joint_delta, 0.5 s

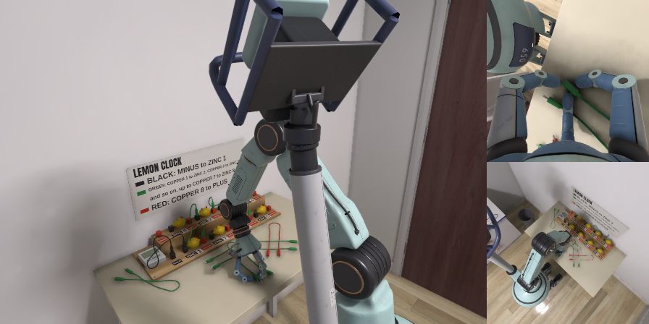R joints -4 24 117 6 60 6, 267 48 7, -53 6 -85, 84 -9 -53, 27, tips 0 -22 133, 19 10 132, -18 10 132. Torso joints 195. Base. Camera -300 563 697, 72 -60 -34, -65 -76 -4

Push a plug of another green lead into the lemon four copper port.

R505509501499491495502t500500499i500501500m498502502
